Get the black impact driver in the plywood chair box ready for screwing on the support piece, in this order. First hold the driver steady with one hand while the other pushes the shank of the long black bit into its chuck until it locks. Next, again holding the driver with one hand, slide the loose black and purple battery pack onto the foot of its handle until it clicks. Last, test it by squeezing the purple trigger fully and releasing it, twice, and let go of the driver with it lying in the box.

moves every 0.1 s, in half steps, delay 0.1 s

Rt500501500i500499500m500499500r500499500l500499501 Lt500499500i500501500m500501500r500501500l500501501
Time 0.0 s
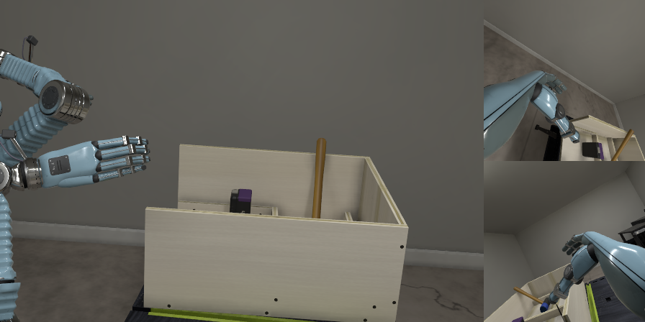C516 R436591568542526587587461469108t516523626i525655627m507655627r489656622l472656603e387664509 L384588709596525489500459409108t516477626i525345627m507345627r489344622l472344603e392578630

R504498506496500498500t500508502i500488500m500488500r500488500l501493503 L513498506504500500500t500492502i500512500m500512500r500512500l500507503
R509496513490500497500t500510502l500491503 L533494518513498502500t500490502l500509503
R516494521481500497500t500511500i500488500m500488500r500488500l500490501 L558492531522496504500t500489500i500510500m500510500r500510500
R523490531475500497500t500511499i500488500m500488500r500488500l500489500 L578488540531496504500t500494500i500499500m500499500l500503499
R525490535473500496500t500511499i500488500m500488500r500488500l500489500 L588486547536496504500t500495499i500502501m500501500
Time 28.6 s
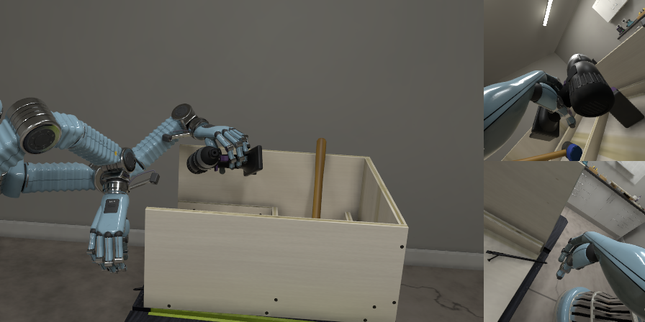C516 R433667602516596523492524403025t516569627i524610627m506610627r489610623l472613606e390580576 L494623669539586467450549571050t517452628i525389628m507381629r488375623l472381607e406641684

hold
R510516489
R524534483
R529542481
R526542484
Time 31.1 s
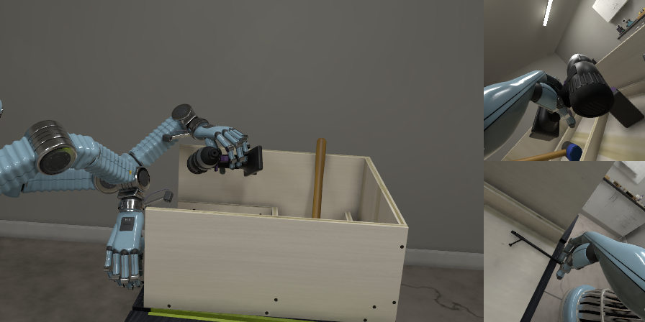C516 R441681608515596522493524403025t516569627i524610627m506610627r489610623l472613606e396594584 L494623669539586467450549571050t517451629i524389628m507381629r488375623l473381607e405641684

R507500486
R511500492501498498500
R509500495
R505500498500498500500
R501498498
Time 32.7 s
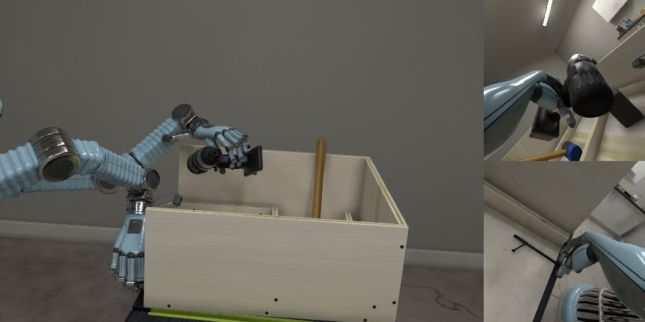C516 R445681606512597523490524404017t516573628i525606628m506606627r489606623l472609606e398597583 L494623668539586467450549571050t517451629i524389628m507381629r488375623l473381607e405641684

Rt500499501 Lt498488499m500510495r501504500l500503501
Rt500501500i500498500m500499500
R499498497t500499500i500499500
Rt500502499i500498500
R498498499t500503498i500498500m500499500
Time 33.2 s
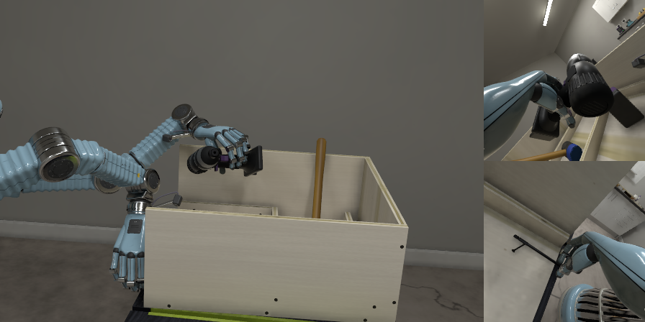C516 R445681606512597523490524404015t516573628i525604627m506605627r489606623l472609606e398597583 L494623668539586467450549571051t516452628i524389628m507381628r489375623l472380607e405641684

Rt500504497i499497499m500498499
Rt500499499i500502500m500501500
Rt500502500i500495500m500495500r500495500l500495500
Rt500502501i501496501
Rt500504500r500495500l500495500
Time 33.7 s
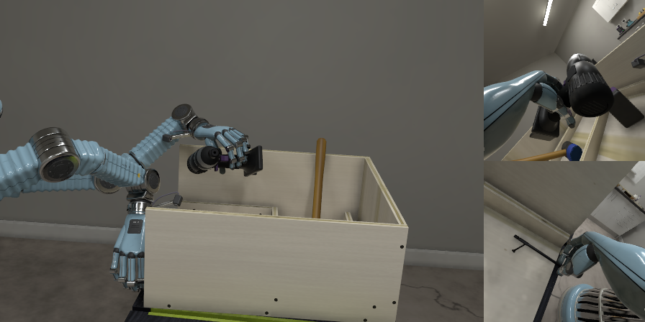C516 R445681606512597523490524404010t516575626i525601627m506602627r489604623l472607606e398597583 L494623668539586467450549571051t516452628i524389628m507381628r489375623l472380607e405641684

Rt500504500i500495500m500495500r500495500l500495500
Rt500494501i500497500m500495500r500495500l500495500
Rt500493501i500499500r500495500l501494500
Rt500496501i499499500m500502500r500494500l501494500
Rt500506498i499494499m500497500r500497500l500497500
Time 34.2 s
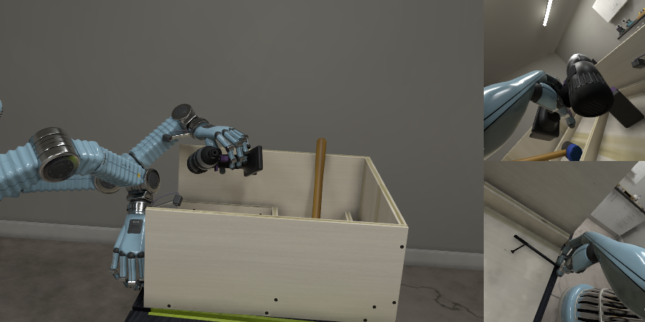C516 R445681606512597523490524404006t516573627i525597628m506595627r489597623l472600606e398597583 L494623668539586467450549571051t516452628i524389628m507381628r489375623l472380607e405641684

Rt500509497i499493499
Rt500501499i501500500m500497500
Rt500497502i500501500m500501500r500497500l500497500
Rt501499501i499500499m500501499
Rt501502500i499497499m500500499
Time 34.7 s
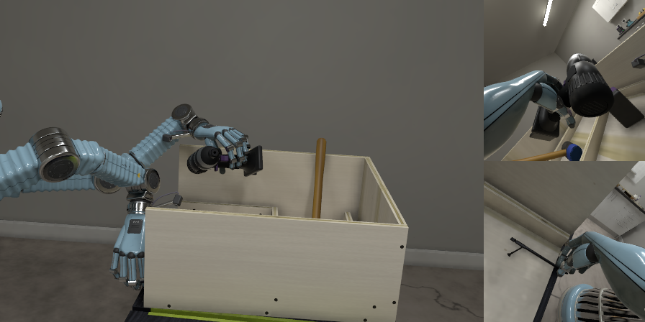C516 R445681606512597523490524404005t516574627i525594627m506595627r489592623l472595607e398597583 L494623668539586467450549571051t516452628i524389628m507381628r489375623l472380607e405641684

Rt500503499
Rt500508497i500493499m500494500l500499500
hold
Rt501509497i499493499m500493499
Rt501508499i499496500m500495499 Lt498488500l502503501
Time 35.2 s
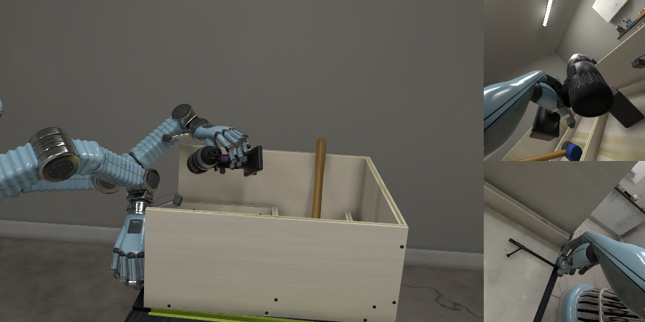C516 R445681606512597523490524404000t516575626i525591627m507593628r489591623l472593607e398597583 L494623668539586467450549571051t516452628i524389628m507381628r489375623l472380607e405641684

Rt501507499
Ri499497499
hold
hold
R496498498501502503500t501507497i499495498m499495497
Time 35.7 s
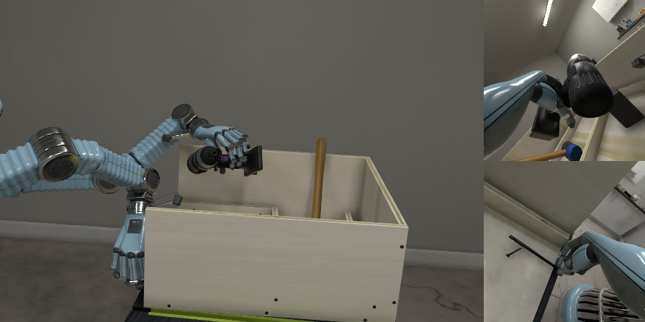C516 R445681606512597523490524404000t516576627i525590628m507592628r489591623l472593607e398597583 L494623668539586467450549571050t516451628i524389628m507381628r489375623l473380607e405641684

R496498498501504507500
R494496499500504509500
R493496501500504509500
R494496499500506509500
R495498497500504509500
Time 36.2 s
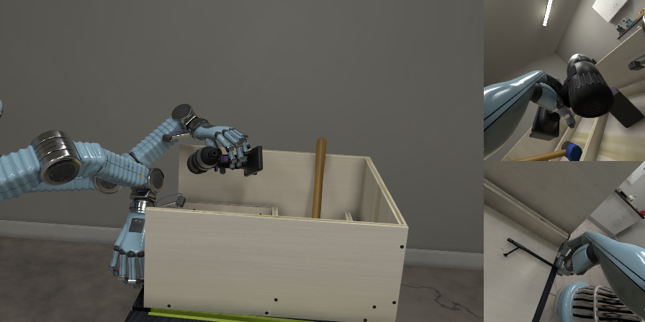C516 R444681606506597523484524404000t516577626i526590627m507592628r489591623l472593607e400600583 L494623669539586467450549571050t516451628i524389628m507381628r489375623l473380607e405641684

R496498498500502504500
hold
hold
Rt502505499i498497499m499496498
Rt501502500i499499500m500499500
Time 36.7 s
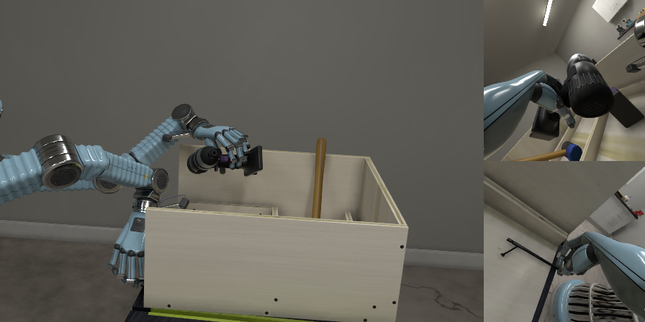C516 R443681606503597523482523404000t516577626i526590627m507592628r489591623l472593607e400601583 L494623668539586467450549571050t516451628i524389628m507381628r489375623l473380607e405641684

Rt500500501i500501500m500501500r500501500l500501500
Rt500499499i501503500m500503500r500504500l500504500
Rt500496499i501505500m500505500r500506500l500506500
Rt501492499i500516500m500516499r500514500l500512501
Rt501490499i500514500m500512499r500511500l500511500
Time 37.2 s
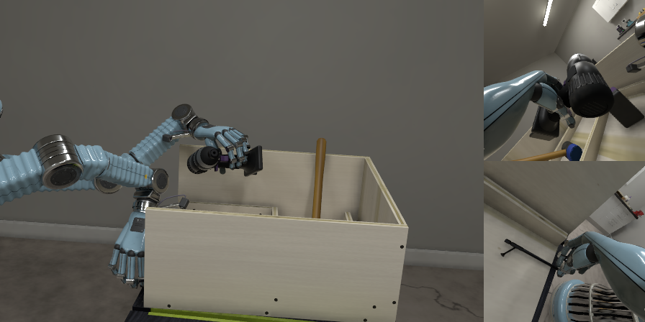C516 R443681606503597523482523404006t516573627i526594627m507596628r489595623l472598607e400601583 L494623668539586467450549571050t516451628i524389628m507381628r489375623l473380607e405641684

Rt500495500i499510500r500510500l500510499
Rt500501500
Rt499504502r500502500
Rt501508498m500499500
Rt500501498
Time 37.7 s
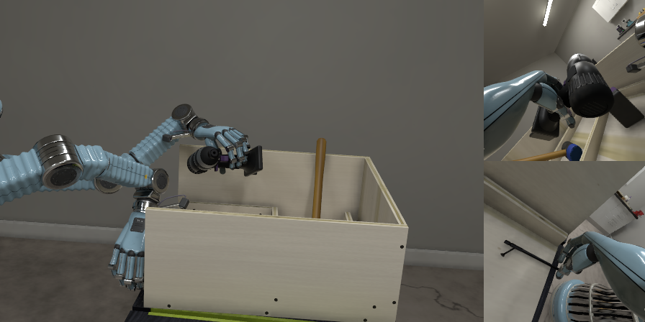C516 R443681606503597523482523404020t516570628i525606627m507607627r489607623l472609606e400601583 L494623668539586467450549571050t516451628i524389628m507381628r489375623l473380607e405641684

Lt500488500i500505498m499510495r500504500l501503501
Rl501500500
hold
hold
R498498504500492496500
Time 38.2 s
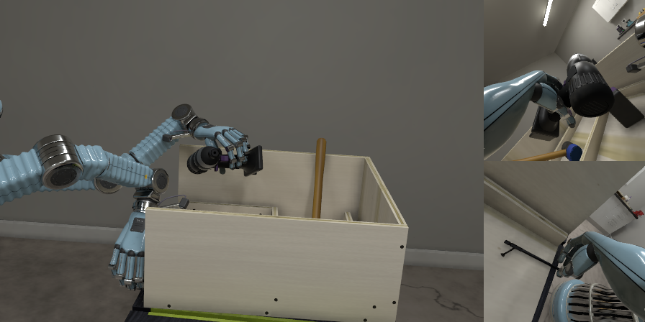C516 R443681606503597523482523404018t516571626i525606627m507606627r489607623l473609606e400601583 L494623668539586467450549571050t517451628i524388628m506380628r489375623l473380607e405641684

R499498506500482491500
R501500507501482489500
R500502504502486492500
R499502502501492494500
R498498499500496496500
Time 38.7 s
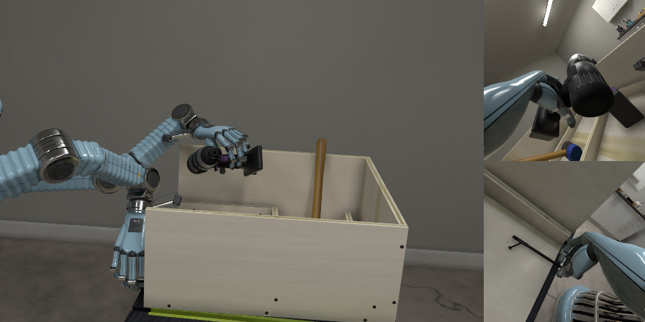C516 R444682608507597524496524403018t516571626i525606627m507606627r489607623l473609606e398597583 L494623668539586467450549571050t517451628i524388628m506380628r489375623l473380607e405641684

hold
hold
R498498499
hold
Rt500504500i500495500m500495500r500495500l500495500
Rt500505500
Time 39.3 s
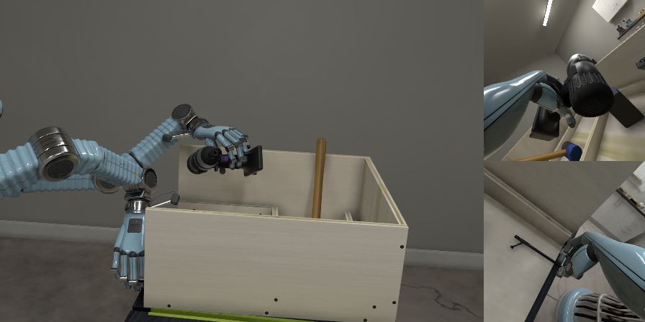C516 R444682608508597524497524403018t516571626i525606627m507606627r489607623l473609606e398597583 L494623668539586467450549571050t517451628i524388628m506380628r489375623l473380607e405641684

Rt500505500i500495500m500495500r500495500l500495500
Rt500505500i500495500m500495500r500495500l500495500
Rt500502500i500495500m500495500r500495500l500495500
Rt500499500i500495500m500495500r500495500l500495500
Rt500494502i500499500m499500500r500494500l500494500
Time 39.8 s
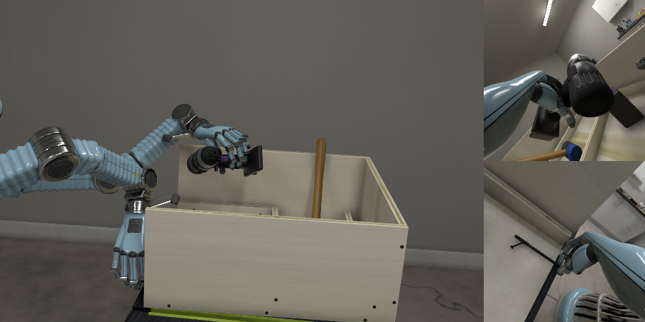C516 R444682608508597524497524403004t516577627i525598628m507598627r489598623l473601606e398597583 L494623668539586467450549571050t517451628i524388628m506380628r489375623l473380607e405641684

Rt500497501i499499499
Rt500501500i499498499m500500499
Rt500508497i499493499m500494500r500500499l500501500
Rm500494499r500501500l500501500
Ri500494499m500495500r500497500l500497500
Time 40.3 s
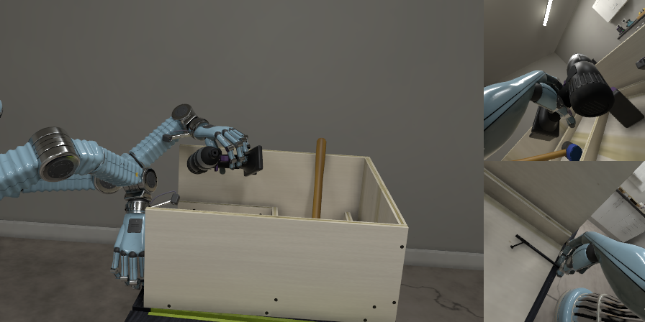C516 R444682608508597524497524403003t516575627i524594627m506595627r489594622l472596606e398597583 L494623668539586467450549571050t517451628i524388628m506380628r489375623l473380607e405641684

Rt501506498
hold
hold
hold
hold
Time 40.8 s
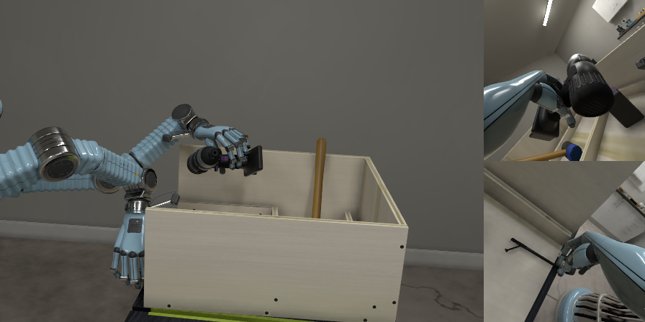C516 R444682608508597524497524403001t516576626i525593627m507594628r489591623l472593606e398597583 L494623668539586467450549571050t517451628i524388628m506380628r489375623l473380607e405641684

R498492499
R500484500e495492502
R499480502e493490505
R499482502t501503499r500499500
Rt500502500i499499500r500503500l500504500
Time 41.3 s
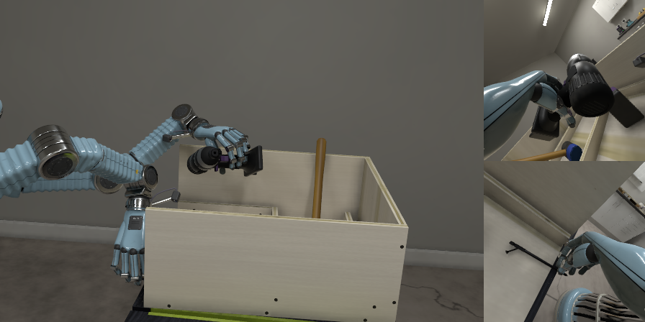C516 R444679608507597524497524403000t517580625i525591626m507592627r489590623l472593606e397595583 L494623668539586467450549571050t517451628i524388628m506380628r489375623l473380607e405641684

hold
Rt500494501i500502501m500502500
Rt500494501
Rr500501500 Lt498488500
hold
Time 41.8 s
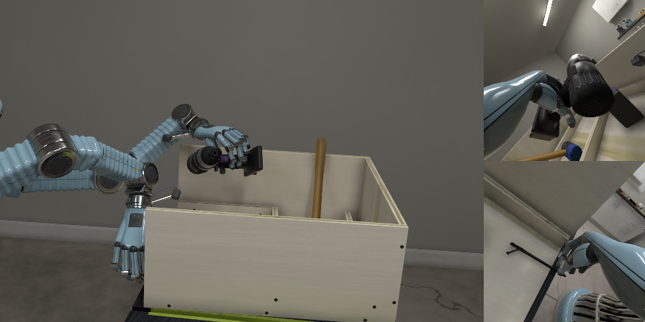C516 R445678608507597524497524403001t516575626i525592627m506593627r489593623l472597606e397595583 L494623668539586467450549571050t517451628i524388628m506380628r489375623l473380607e405641684

hold
hold
Rt500497501i500499500
Rt500499500i500498499m500499500
Rt500501500i499497499m500498500
Rt500503500
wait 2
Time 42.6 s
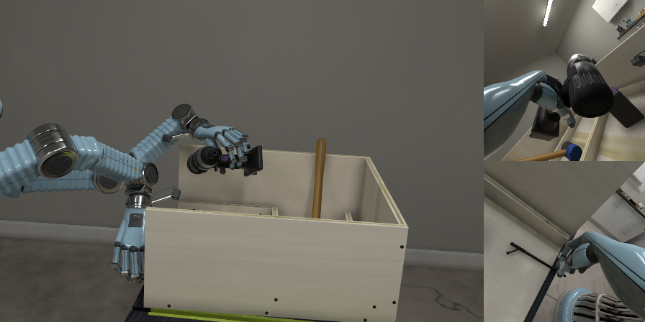C516 R445678608508597524497524403000t516575627i524590626m506592627r489594623l472597606e397595583 L494623668539586467450549571050t516450629i524389628m506380628r489375623l473380607e405641684

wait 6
Rt500503499i501503501m500502500
hold
Ri501503501
Rt500502500
hold
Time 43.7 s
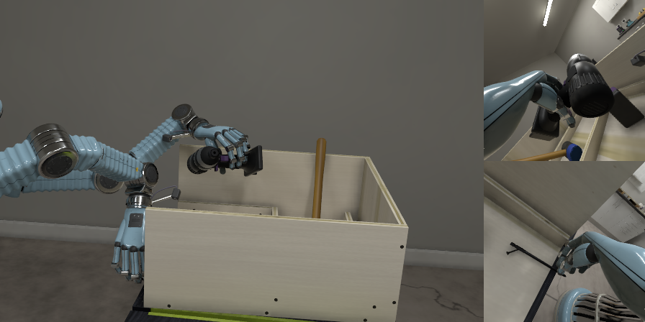C516 R445678608508597524497524403000t517578626i525593627m507593627r489594623l472597606e397595583 L494623668539586467450549571050t516450629i524389628m506380628r489375623l473380607e405641684

hold
hold
Rt500502499i500499499m500499500
hold
Rt500501500i500499500
Rt500499500i500501500m500501500
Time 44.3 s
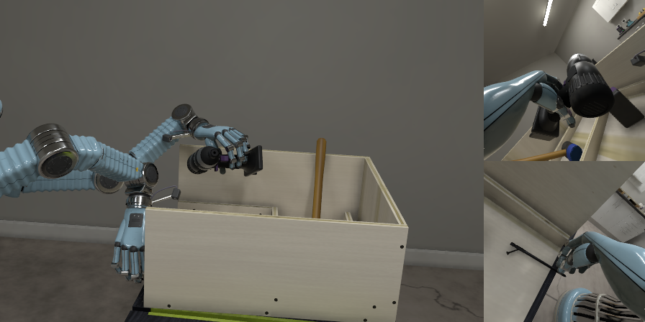C516 R445678608508597524497524403000t517581626i525593627m507593627r489594623l472597606e397595583 L494623668539586467450549571050t516450629i524389628m506380628r489375623l473380607e405641684

hold
Rt500501500i500499500m500499500
Rt499498501i500503500m500503500r500503500l500504501
Rt499498500
Rt499498501m500503500
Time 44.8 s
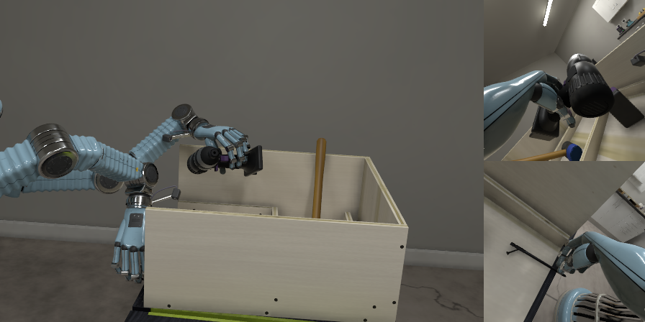C516 R445678608508597524497524403000t516578627i525595627m507595627r489596623l472600607e397595583 L494623668539586467450549571050t516450629i524389628m506380628r489375623l473380607e405641684

Rt499497501i500503500m500503500r500503500l500504500
Ri500503500m500503500r500503500l500504500
Ri500503500r500503500l500504500
Rt500497501i500503500m500503500r500503500l500504500
Ri500503500m500503500r500503500l500504500
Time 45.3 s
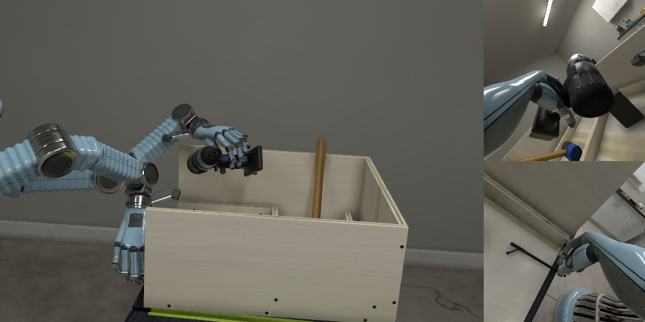C516 R445678608508597524497524403008t515575627i525599627m507599627r489600623l472605607e397595583 L494623668539586467450549571050t516450629i524389628m506380628r489375623l473380607e405641684

Rt500497500i500503500m500503500r500503500
Rt499497500i500503500m500503500r500503500l501503499
Ri500503500m500503500r500503500l500503499
Rt500499500i500503500m500503500r500503500
Rt500501500i500503500m500503500r500503500
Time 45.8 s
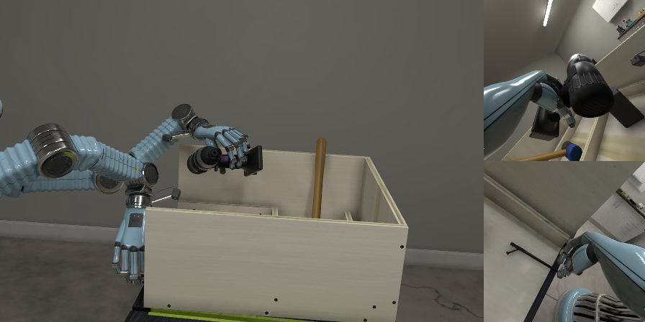C516 R445678608508597524497524403016t514572628i525604627m507604627r489605623l472610606e397595583 L494623668539586467450549571050t516450629i524389628m506380628r489375623l473380607e405641684

Rt501503499i500504500m500503500r500503500l500502500
Rm500503500r500503500
Ri500503500m500503500r500503500
Rt500503499r500503500
hold
hold
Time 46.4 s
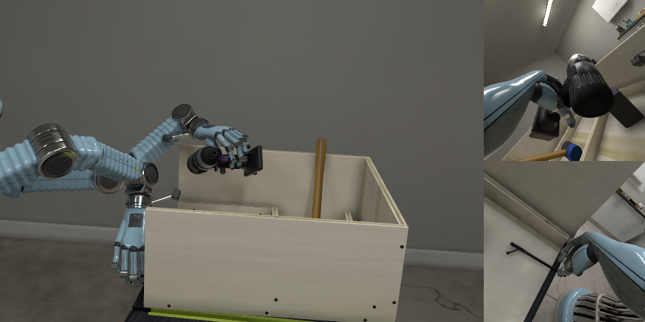C516 R445678608508597524497524403017t515575627i525608627m507609627r489609623l472612606e397595583 L494623668539586467450549571050t516450629i524389628m506380628r489375623l473380607e405641684

Rt501503499r500501500
hold
hold
Rt501503499
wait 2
R497498505500496500500t500503499
R496500509
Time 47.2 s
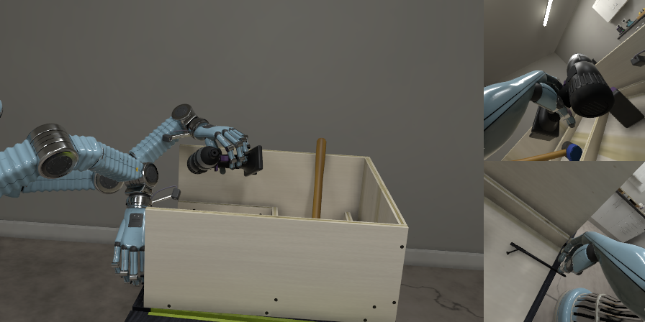C516 R445678608507597524498524403011t517581625i525609627m507609627r489611623l472612606e397595584 L494623668539586467450549571050t516450629i524389628m506380628r489375623l473380607e405641684

R496502509501496498500t500503499
R496504507t501503499
R497506505
R496508503t501502499
R497508501t500503499
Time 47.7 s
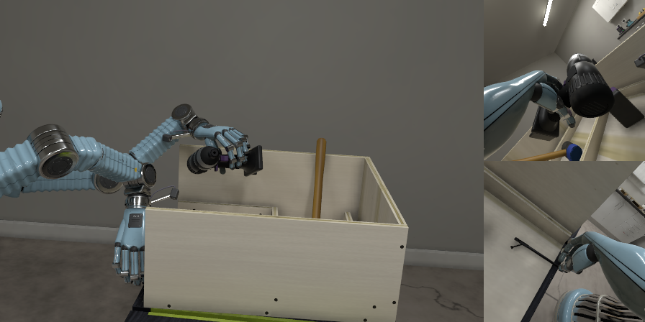C516 R444680611507597524500524403007t517585623i525609627m507609627r489611623l472612606e397597585 L494623668539586467450549571050t516450629i524389628m506380628r489375623l473380607e405641684

R498508499
Rt500503499
hold
Rt501502499
Rt501502499
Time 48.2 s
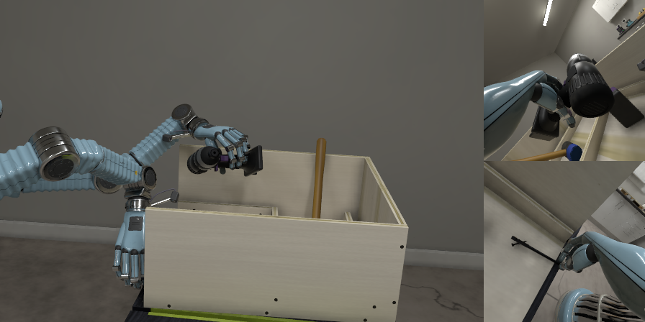C516 R444681611507597524500524403004t517589622i525609627m507609627r489611623l472612606e398597585 L494623669539586467450549571050t516450629i524389628m506380628r489375623l473380607e405641684

Rt499487504r500494500l500496500
Rt499487504i500496500m500496500r500495500l500497500
Rt499485504
Rt499490502i500497500
Rt499495501
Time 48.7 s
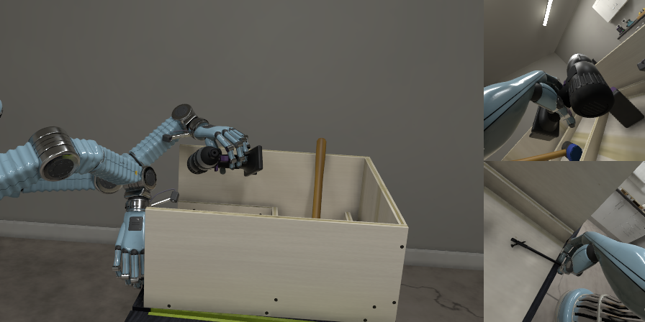C516 R444681611507597524500524403014t517575626i525605627m507606627r489606623l472609606e398597585 L494623668539586467450549571050t516450629i524389628m506380628r489375623l473380607e405641684

Rt500499500
hold
hold
R499498497499494497500
R497498496497488496500
R497498496499486497500
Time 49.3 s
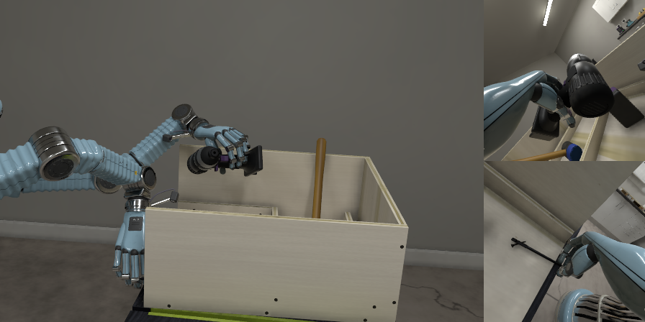C516 R445682611507597524504524403016t516573626i525605627m507605627r489606623l472609606e397596585 L494623668539586467450549571050t516450629i524389628m506380628r489375623l473380607e405641684

R497496496499488497500 Lt499489500i499505499m501510496r499504500l500503501
hold
hold
hold
R497498496501500498500t500504500i500495500m500495500r500495500l500495500
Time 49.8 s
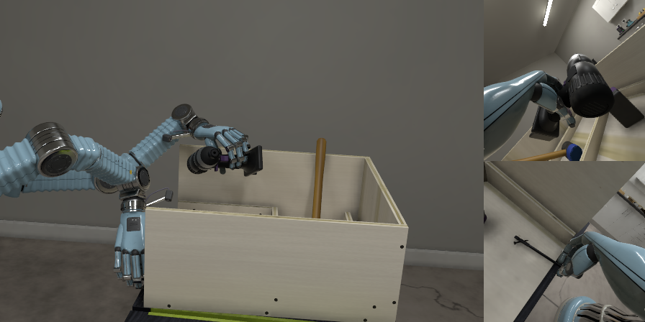C516 R444681610507597524510523403016t516573626i525605627m507605627r489606623l472609606e397595584 L494623669539586467450549571049t516450629i524389628m507381628r488375623l472380607e405641684

Rt500505500
R498498499t500505500i500495500m500495500r500495500l500495500
Ri500495500m500495500r500495500l500495500
Rt500498500i500495500m500495500r500495500l500495500
Ri500495500m500495500r500495500l500495500
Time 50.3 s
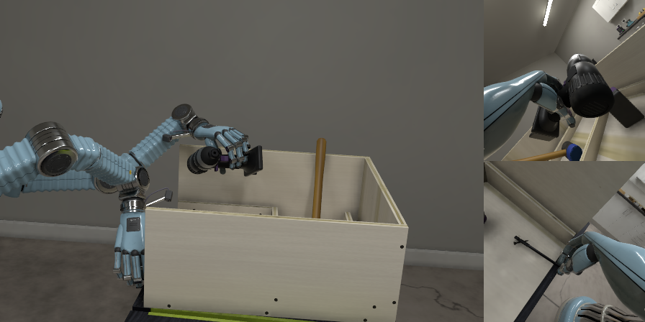C516 R445681610508597524511523403004t516578626i525599627m507598627r489599623l472602606e397594584 L494623669539586467450549571049t516450629i524389628m507381628r488375623l472380607e405641684

Rt500494502i499500500m500501500r500495500l500495500
Rt500499501m500501500
Rt500501500i499499499m500501499
Rt500507496i500494499m500495499r500500499l501500500
Rt500501499i501497500m500496500r500501500
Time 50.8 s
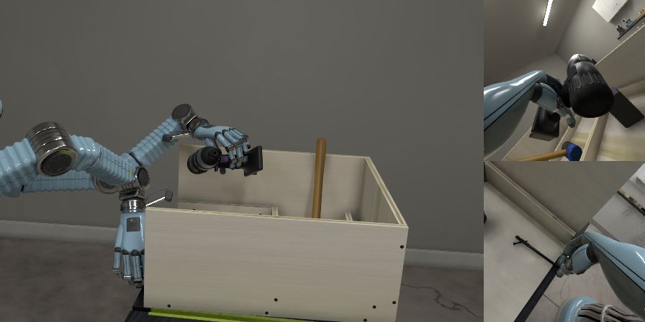C516 R445681610508597524511523403007t516574628i524597627m507597627r489593623l472596606e397594584 L494623668539586467450549571049t516450629i524389628m507381628r488375623l472380607e405641684

Rt500496501i501502500m500501500r500499500l500499500
Rt500498501i500502500m500501500
Rt500502500i499500500
Rt500505497i499497499m500498500r500501500l500501500
hold
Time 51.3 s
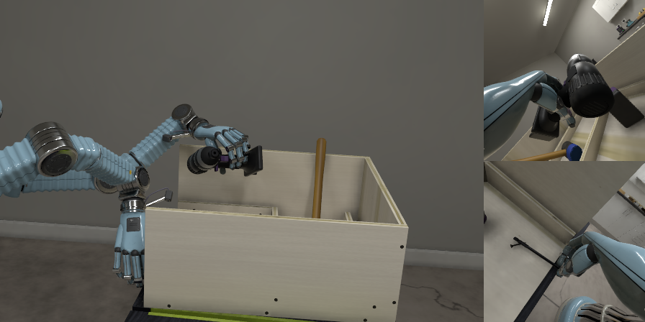C516 R445681610508597524511523403005t516574627i524596627m507596627r489593622l472595606e397594584 L494623668539586467450549571049t516450629i524389628m507381628r488375623l472380607e405641684

Rt500502498r500498500l500498500
Ri500498500
hold
hold
R498494499t500499500i500499500
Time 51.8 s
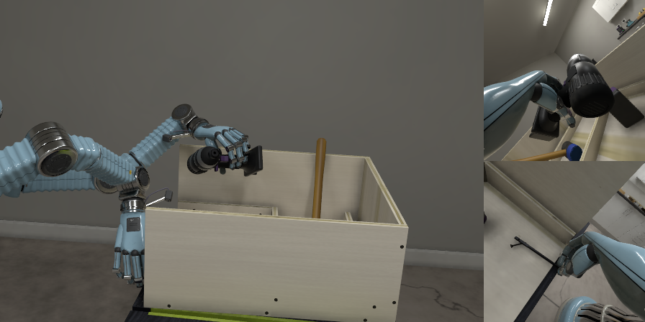C516 R445681610508597524511523403002t516576625i525594627m507595627r489591622l472594606e397594584 L494623668539586467450549571049t516450629i524389628m507381628r488375623l472380607e405641684

R498490499
R498488499
R499488497t500501500r500503500l500503500
R499488497
R498490499t500501501m500499500
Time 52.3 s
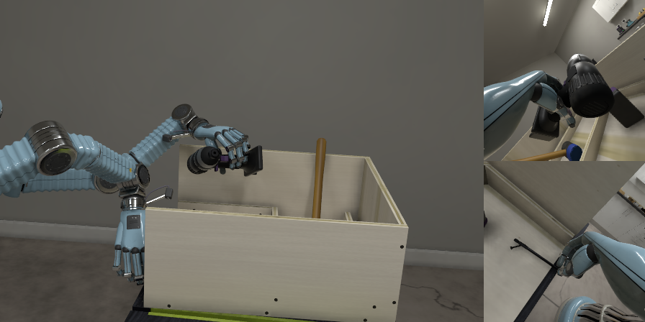C516 R445679610508597524511523403002t516575625i525594627m507594627r489592622l472595606e396593584 L494623668539586467450549571049t516450629i524389628m507381628r488375623l472380607e405641684

Lt499489499m499509496l502503501
Rt500500501
Ri500500501
hold
Rt500496501i500501501
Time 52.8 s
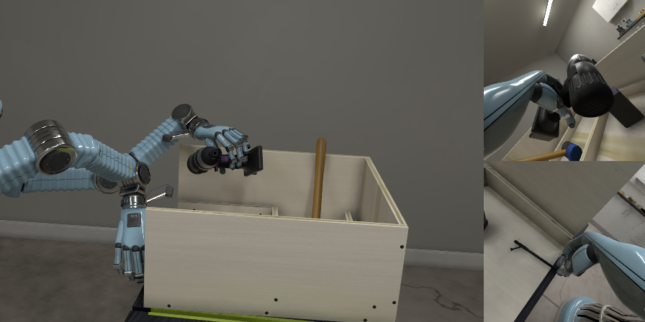C516 R445679610508597524511523403001t516576626i525594628m507593627r489594622l472597606e396593584 L494623668539586467450549571050t516451628i524389628m507381628r488375623l473380607e405641684

Rt500497500i500500499m500499500 Ll501502500
Rt500500499i500498499
Rt500503499i500497499m500498500
Rt501503498
R498496499t500497500i500514500m500514500r500511500l500511500
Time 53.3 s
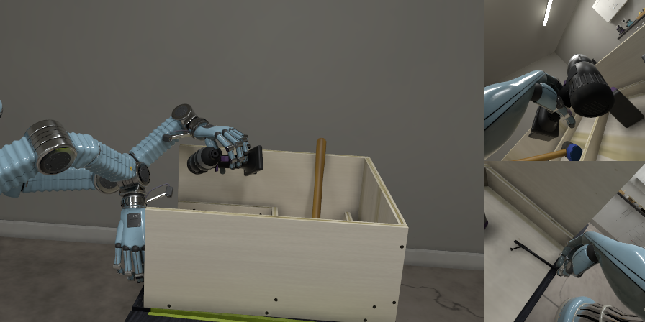C516 R445679610508597524511523403000t516576626i525591627m507591627r489594622l472597606e396593584 L494623668539586467450549571050t516451628i524389628m507381628r488375623l473380607e405641684

R498492499t500492503i501519501m500522500r500518500l500519500
R496488498t499487502i500519500
R496486498t500491501i500510500r500511500l501511499
R498488499t500499500
Rt500500499
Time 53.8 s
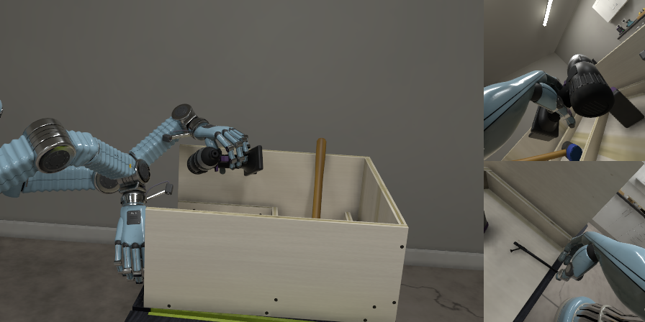C516 R445676610508597524511523403032t516564628i525613627m507613627r489613623l473617606e396592583 L494623668539586467450549571050t516451628i524389628m507381628r488375623l473380607e405641684

hold
R496498498
Rt500500499
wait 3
Rt500505502i500495500m500495500r500495500l500495500
hold
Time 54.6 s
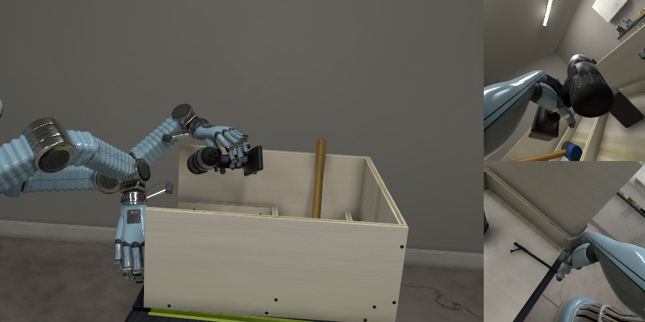C516 R445676610508597524511523403031t516565627i525613627m507613627r489614623l473617606e396592583 L494623668539586467450549571050t516451628i524389628m507381628r488375623l473380607e405641684

Ri500495500m500495500r500495500l500495500
Rt500503498i500500501m500499500r500496500l500495500
Rt500504497i500497500m500497500
Rt501505497
Rt501504499
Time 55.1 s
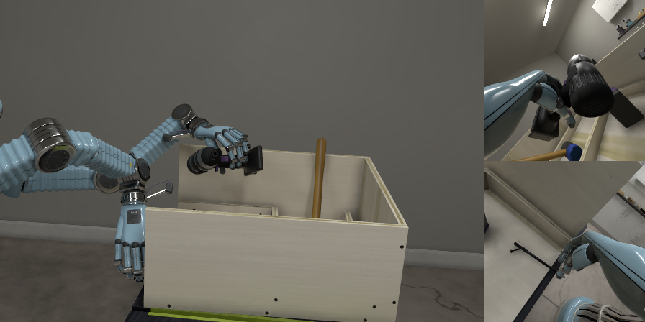C516 R445676610508597524511523403019t516572626i525607628m507607627r489607623l473609606e396592583 L494623668539586467450549571050t516451628i524389628m507381628r488375623l473380607e405641684

Rt500499501
hold
hold
Rt500498499
hold
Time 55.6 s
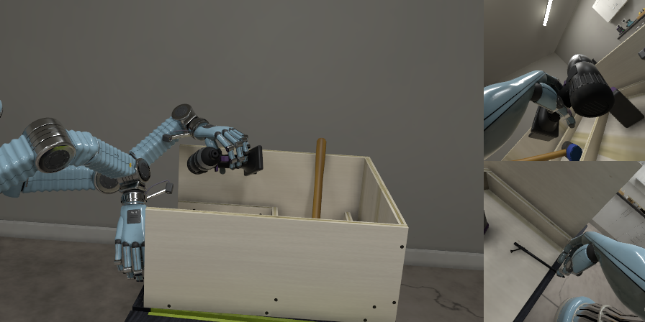C516 R445676610508597524511523403016t516573627i525605627m507606627r489607623l473609606e396592583 L494623668539586467450549571050t516451628i524389628m507381628r488375623l473380607e405641684

hold
hold
Rt500505500i500495500m500495500r500495500l500495500
hold
Rt500505500i500495500m500495500r500495500l500495500
Rt500499500i500495500m500495500r500495500l500495500 Lr501504500l500503501
